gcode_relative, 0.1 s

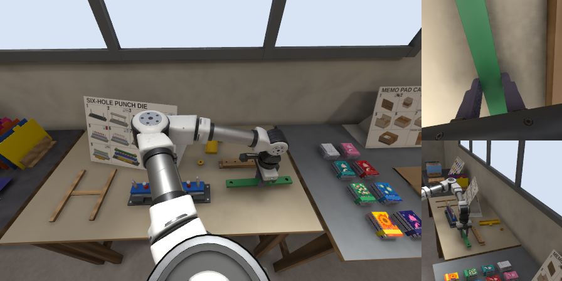R 588 -211 39, 0 0 -100, 100 4 0, 30. Base. Camera 252 -3 612, 71 -2 -71, -3 -100 0

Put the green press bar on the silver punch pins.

G91 G1 X-0.6 Y14.4 Z16.9 A0.0 B0.0 C0.0 S0.0
